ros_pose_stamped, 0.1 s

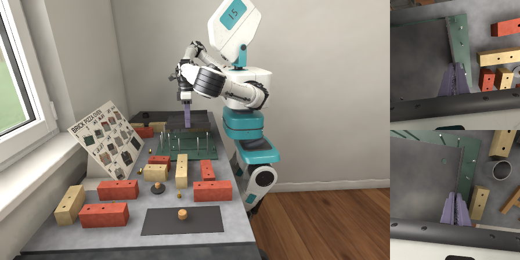R 340 -58 167, 0 0 -100, 0 -100 0, 5. L 340 155 167, 0 0 -100, 0 100 0, 5. Base. Camera 321 1106 521, -1 -93 -37, -100 3 -3
right_pose: {position: {x: 0.3402, y: -0.0580, z: 0.1667}, orientation: {x: 1.000, y: 0.001, z: 0.002, w: 0.000}}
right_gripper: {position: 0.0048}
left_pose: {position: {x: 0.3398, y: 0.1550, z: 0.1674}, orientation: {x: 0.000, y: 1.000, z: 0.001, w: 0.001}}
left_gripper: {position: 0.0048}
base: {forward: 0.0000, left: 0.0000, turn_left: 0.000}

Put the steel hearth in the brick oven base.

right_pose: {position: {x: 0.3394, y: -0.0586, z: 0.1457}, orientation: {x: 1.000, y: 0.002, z: 0.001, w: 0.000}}
right_gripper: {position: 0.0005}
left_pose: {position: {x: 0.3398, y: 0.1550, z: 0.1464}, orientation: {x: 0.003, y: 1.000, z: 0.003, w: 0.001}}
left_gripper: {position: 0.0000}
